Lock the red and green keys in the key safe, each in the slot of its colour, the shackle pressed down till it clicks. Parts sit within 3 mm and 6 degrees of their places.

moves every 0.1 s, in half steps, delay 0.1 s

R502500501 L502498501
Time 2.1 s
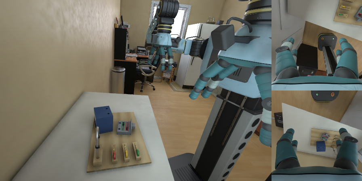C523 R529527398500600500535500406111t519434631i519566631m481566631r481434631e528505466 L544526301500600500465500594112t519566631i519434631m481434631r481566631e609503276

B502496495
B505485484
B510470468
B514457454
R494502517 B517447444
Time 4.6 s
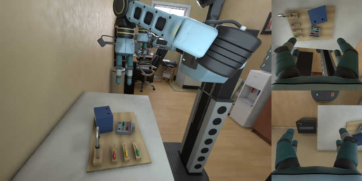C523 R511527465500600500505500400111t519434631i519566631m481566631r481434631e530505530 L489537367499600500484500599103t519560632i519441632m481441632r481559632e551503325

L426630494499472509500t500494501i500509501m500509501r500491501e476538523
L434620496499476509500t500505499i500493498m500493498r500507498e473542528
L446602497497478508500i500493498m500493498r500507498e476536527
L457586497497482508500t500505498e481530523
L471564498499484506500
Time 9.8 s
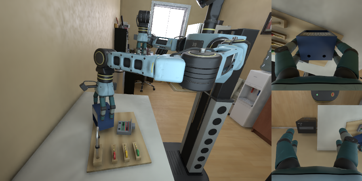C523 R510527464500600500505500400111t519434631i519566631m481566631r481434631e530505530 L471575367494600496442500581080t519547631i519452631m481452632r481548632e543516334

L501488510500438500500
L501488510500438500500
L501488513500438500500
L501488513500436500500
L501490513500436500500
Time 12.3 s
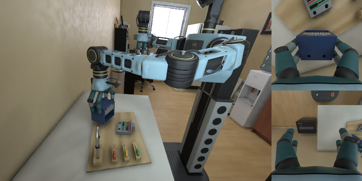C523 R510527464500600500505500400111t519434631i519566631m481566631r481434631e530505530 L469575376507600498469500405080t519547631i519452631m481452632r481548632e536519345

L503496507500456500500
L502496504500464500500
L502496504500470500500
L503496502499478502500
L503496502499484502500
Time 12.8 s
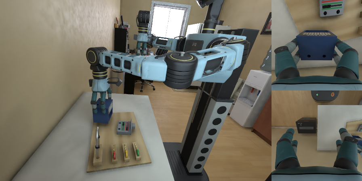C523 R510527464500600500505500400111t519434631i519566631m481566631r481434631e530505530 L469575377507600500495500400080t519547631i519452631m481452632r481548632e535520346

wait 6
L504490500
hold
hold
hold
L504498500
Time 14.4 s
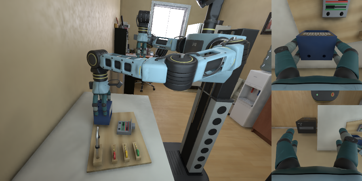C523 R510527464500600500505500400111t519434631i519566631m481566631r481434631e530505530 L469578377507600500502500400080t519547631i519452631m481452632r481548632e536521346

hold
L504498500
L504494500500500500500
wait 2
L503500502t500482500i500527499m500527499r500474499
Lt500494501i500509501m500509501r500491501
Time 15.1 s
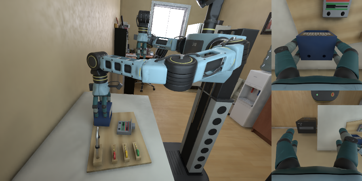C523 R510527464500600500505500400111t519434631i519566631m481566631r481434631e530505530 L469580377507600500502500400080t519548631i519452631m481452632r481548632e536522346

Lt500501500i500499500m500499500r500501500
Lt500503500i500497500m500497500r500503500
Lt500505500i500495500m500495500r500505500
L503498499t500512500i500488500m500488500r500511500
L503498499i500491500m500491500
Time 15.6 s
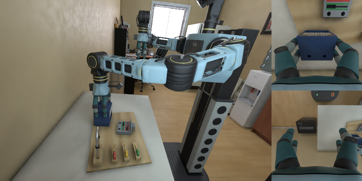C523 R511527465500600500505500400111t519434631i519566631m481566631r481434631e530505530 L469580377507600500502500400093t519555631i519445632m481446632r481554632e536522346

Lt500506499m500494499r500506499
L503496499t500501500m500499499
L503482499t500499500
L503468499
L503452499
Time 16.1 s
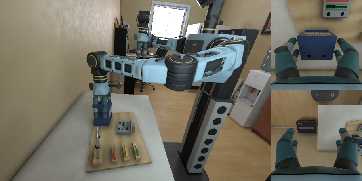C523 R511527465500600500505500400111t519434631i519566631m481566631r481434631e530505530 L469578377507600500502500400104t519560631i519440632m481440631r481560631e536521346

L502446501
L502448501
L503460502
L502474501
hold
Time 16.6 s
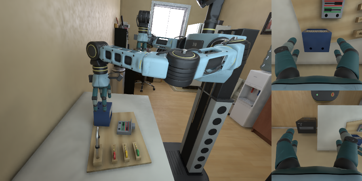C523 R511527465500600500505500400111t519434631i519566631m481566631r481434631e530505530 L469569377507600500502500400104t519560631i519440632m481440631r481560631e536518345

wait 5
L503500499
hold
hold
L511500490501514498500t500488500i500511499m500512500r500487500
L521500478500530496500
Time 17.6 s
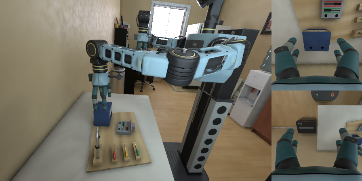C523 R511527465500600500505500400111t519434631i519566631m481566631r481434631e530505530 L469569377507600500501500400100t519558631i519441632m481442631r481558631e535517345

L542502451499550490500t500488500i500510499m500512500r500488500
L564502424497566489500t500488500i500511500m500512500r500488500
L583506401497576486500t500488500i500512500m500512500r500488500
L597508386495582485500t500488500i500513500m500512500r500488500
L603510378492582486500t500488500i500512500m500512500r500488500
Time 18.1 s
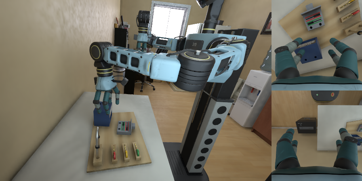C523 R511527464500600500505500400111t519434631i519566631m481566631r481434631e530505530 L481570362513599494459500409062t519537631i519459631m481461631r481539631e544517333

L605512377490582486500t500488500i500512500m500512500r500488500
L603516381490580486500t500488500i500512500m500512500r500488500
L599518387489578488500t500488500i500512500m500512500r500488500
L591522396489574488500t500489500i500512500m500512500r500488500
L582524410489568491500t500494500i500512500m500511500r500489500
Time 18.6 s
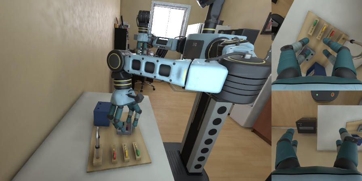C523 R511527464500600500505500400111t519434631i519566631m481566631r481434631e530505530 L501573339513597480418500443027t519519631i519476631m481478631r481522631e563515317

L567526427490558494500t500496500i500505500m500506500r500495500
L552528443492550495500i500505500m500504500r500496500
L536528461493540496500t500495498i500505498m500505498r500495498
L523524479495530497500t500499500i500503500m500501500r500498500
L513518491496520500500
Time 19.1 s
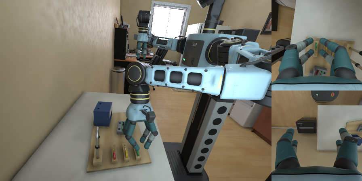C523 R511527464500600500505500400111t519434631i519566631m481566631r481434631e530505530 L511579327508595471403500474012t519513630i519485630m481486631r481514630e575514312

L507508497r500501501
hold
L502498501500500500500
hold
hold
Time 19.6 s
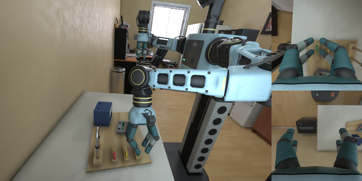C523 R511527464500600500505500400111t519434631i519566631m481566631r481434631e530505530 L511580326507595470402500478014t519515631i519485631m481485631r481515631e576514312

L501510503
L500522504
L500532504
L499534502
L500530500
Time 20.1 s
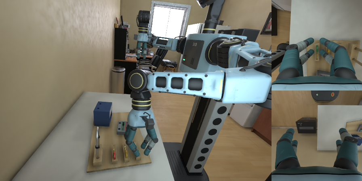C523 R511527464500600500505500400111t519434631i519566631m481566631r481434631e530505530 L511583327507595470402500478014t519515631i519485631m481485631r481515631e575514312

L502524501
hold
hold
hold
L502500501
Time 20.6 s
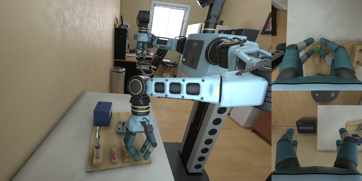C523 R511527464500600500505500400111t519434631i519566631m481566631r481434631e530505530 L511587327507595470402500478014t519515631i519485631m481485631r481515631e574516312

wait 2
Lt500495500i500505500m500505500r500494500
hold
Lt500494500i500505500m500506500r500494500
Lt500494500i500505500m500506500r500494500
Lt500494500i500505500m500506500r500497500
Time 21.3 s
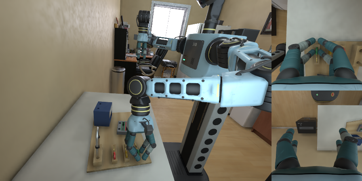C523 R511527464500600500505500400111t519434631i519566631m481566631r481434631e530505530 L511588327507595470402500478002t519508631i519490631m481490632r481510632e575516312

Li500505500m500501500r500499500
L502492501t500498498i500503498m500505497r500494497
L502482501t500495497i500508496m500510495r500489495
L502468501500502500500t500493495i500512493m500515493r500484492
L503454502500504500500t500493496r500485493
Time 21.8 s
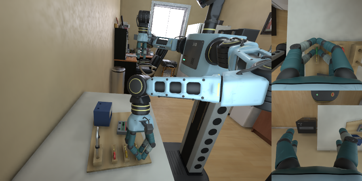C523 R511527464500600500505500400111t519434631i519566631m481566631r481434631e530505530 L511586327507595470402500478000t519505630i519493631m481491631r481509631e575515312

L502452508500524500500
L498462515500554500500
L494474529500588500500
L490484543498610499500
L487488555500624500500
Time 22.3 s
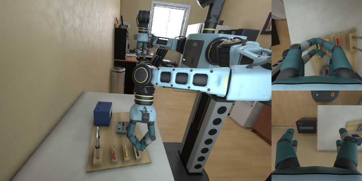C523 R511527464500600500505500400111t519434631i519566631m481566631r481434631e530505530 L509579330495595470401500517000t519505630i519494630m481491631r481508631e579513311

L483492565500630500500
L481492568500632500500
L479494572500632500500
L476494572502632501500
L476496572502632501500e498492499
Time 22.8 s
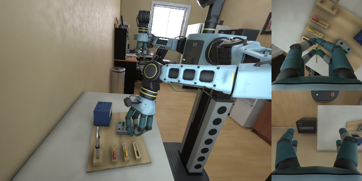C523 R511527464500600500505500400111t519434631i519566631m481566631r481434631e530505530 L505578342476595482444501583000t519505630i519494630m481491631r481508631e581512310

L475496574502632501500
L476496572501632503500
L474498571502632501500
L474498571502632501500
L473500570502632501500
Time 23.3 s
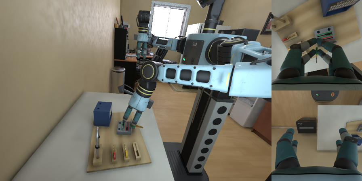C523 R511527464500600500505500400111t519434631i519566631m481566631r481434631e530505530 L500577357472596508531501595000t519505630i519494630m481491631r481508631e580512311

L473500566503628502500
L477502559502620501500
L481502549502608501500e439508526
L486504541502594501500e444506526
L489504529502578501500e452506524
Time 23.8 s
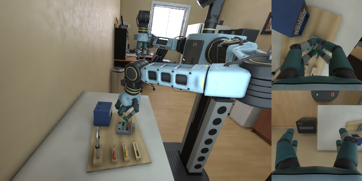C523 R511527464500600500505500400111t519434631i519566631m481566631r481434631e530505530 L495578369487595527591500541000t519505630i519494630m481491631r481508631e569515315

L494504520502562501500
L497502512500546500500
L499500506500530500500
L500500504
hold
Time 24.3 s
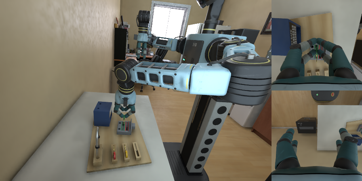C523 R511527464500600500505500400111t519434631i519566631m481566631r481434631e530505530 L494579372499595531600500505000t519505630i519494630m481491631r481508631e561516318

hold
hold
L501508498
L501518498499498497500
L501526498
L500526500
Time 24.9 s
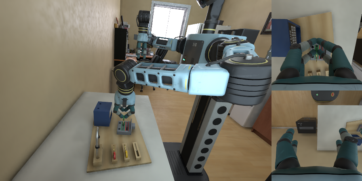C523 R511527464500600500505500400111t519434631i519566631m481566631r481434631e530505530 L494581372499595531600499504000t519505630i519494630m481491631r481508631e560517319

L500526500
L502522501
L502520501
L502518501
hold
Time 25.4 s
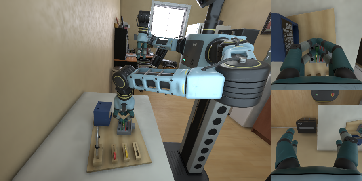C523 R511527464500600500505500400111t519434631i519566631m481566631r481434631e530505530 L494586372500595531600498505000t519505630i519494630m481491631r481508631e560518320

hold
L502502501
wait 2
Lt500495498i500509496m500512494r500487494
Lt500501499i500502498m500505497r500495497
Lt500507501i500494500m500497499r500503499
Lt500509501i500492501m500494500r500506500
